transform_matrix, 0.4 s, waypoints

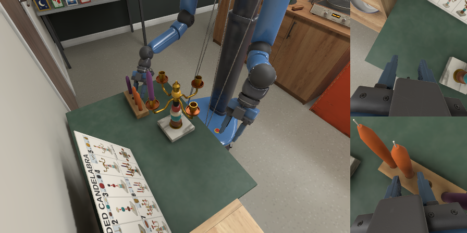R 582 -132 815, 60 30 -74, 45 -89 0, 35. L 549 401 969, 50 4 -87, 9 -100 0, 43. Base. Camera 950 536 1519, -45 -46 -77, -72 69 0
right matrix: 0.663 0.453 0.596 0.582 0.338 -0.892 0.302 -0.132 0.668 0.001 -0.744 0.815; gripper: 0.035
left matrix: 0.864 0.089 0.496 0.549 0.080 -0.996 0.040 0.401 0.497 0.005 -0.868 0.969; gripper: 0.043
base: 0.000 0.000 0.000

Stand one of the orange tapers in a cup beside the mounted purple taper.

right matrix: 0.664 0.453 0.595 0.600 0.333 -0.892 0.306 -0.123 0.669 -0.005 -0.743 0.809
left matrix: 0.864 0.089 0.495 0.549 0.080 -0.996 0.040 0.401 0.497 0.005 -0.868 0.969
